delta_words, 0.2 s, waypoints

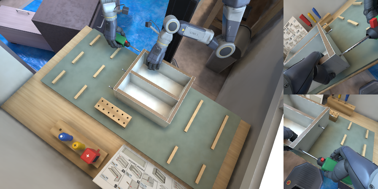R -57 724 577, 46 87 16, -44 38 -81, 36, tips 14 18 125, 19 69 125, 3 69 125, -13 69 122, -29 66 109. L 107 775 474, 3 100 3, 53 -5 85, 10, tips 14 -32 124, 21 -57 125, 4 -57 125, -13 -57 122, -28 -55 109. Base. Camera 840, 7 93 35, 100 -7 0

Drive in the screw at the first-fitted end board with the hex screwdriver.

R right 6 up 2 near 1 tipright 1 close 14t511553474i500476492m502489497r501494499l501497499 L left 1 down 1 away 2 tipleft 1 close 10t514466484i498518492m501505498r500506498l502504499 B499500500
